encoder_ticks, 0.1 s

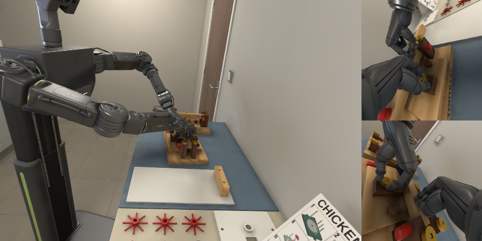R joints 69 -9 -92 49 86 -25 -15, 557 233 970, 11 26 -96, 39 88 28, 0, tips 13 36 98, 22 42 105, 4 33 101, -8 35 51, -18 34 46. L joints 90 69 -123 111 51 -27 39, 477 275 948, 0 0 -100, -90 44 0, 14, tips 16 -26 104, 18 -51 104, 4 -54 105, -9 -36 47, -18 -35 43. Torso joints 832. Base. Camera 672 -680 1469, -16 90 -41, 97 21 10
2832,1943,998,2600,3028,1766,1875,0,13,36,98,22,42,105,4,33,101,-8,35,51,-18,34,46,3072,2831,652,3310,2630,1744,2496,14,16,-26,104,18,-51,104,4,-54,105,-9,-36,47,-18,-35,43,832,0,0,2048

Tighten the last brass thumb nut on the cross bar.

2815,1927,1002,2564,3044,1762,1835,0,10,33,99,21,38,105,2,40,106,-8,35,50,-17,34,46,3080,2829,645,3298,2653,1752,2472,0,15,-39,98,21,-44,103,4,-46,102,-9,-36,47,-18,-34,43,831,0,0,2048
